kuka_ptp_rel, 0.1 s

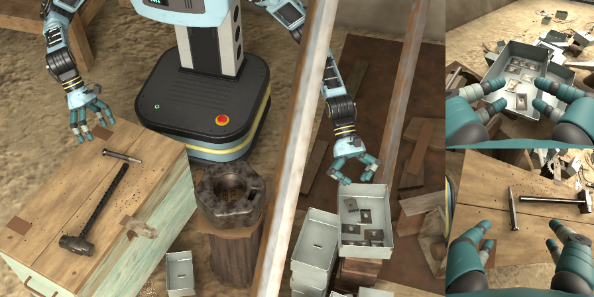R joints 1 47 -19 125 54 -67 38, 430 -155 444, 36 47 -81, 93 -11 35, 92, tips 19 -54 131, 19 54 132, -19 54 132, -19 -54 132. L joints -32 22 37 100 34 -27 94, 374 607 378, 73 41 -55, 51 -86 3, 37, tips 19 27 111, 19 -27 111, -19 -27 111, -19 27 111. Torso joints 285. Camera 1283 630 1647, -57 -26 -78, -32 94 -8

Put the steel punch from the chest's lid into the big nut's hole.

R: PTP_REL {A1 3.36, A2 -2.14, A3 -2.99, A4 -1.89, A5 -2.08, A6 -3.71, A7 1.54}
R: GRIP(71.5)
R: SET_thumb({thumb_x 0.0, thumb_y 2.8, thumb_z -2.7})
R: SET_index({index_x 0.0, index_y -3.0, index_z -1.7})
R: SET_middle({middle_x 0.0, middle_y -3.0, middle_z -1.6})
R: SET_ring({ring_x 0.0, ring_y 3.0, ring_z -1.6})
L: PTP_REL {A1 -2.56, A2 -1.37, A3 0.24, A4 2.01, A5 0.04, A6 0.97, A7 -0.04}
